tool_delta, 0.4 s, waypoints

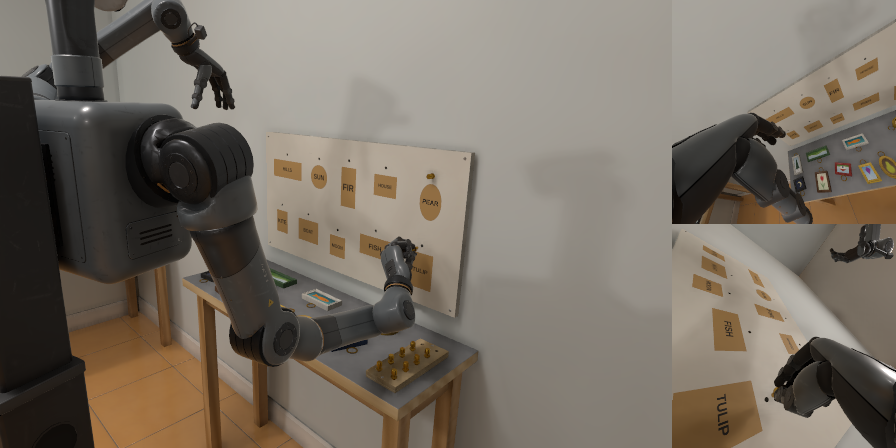R 198 366 1086, 65 -7 75, -57 -70 43, 0, tips 16 39 122, 24 56 125, 6 56 124, -14 43 56. L -313 11 1175, 0 100 0, -48 0 -88, 96, tips 17 13 122, 29 -106 123, 6 -107 125, -18 -107 121. Base. Camera 596, 1 26 96, 100 -2 0

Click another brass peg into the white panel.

R500496526493496500499t507537479i498476488m500478487r500500500 L500500500 B500500500
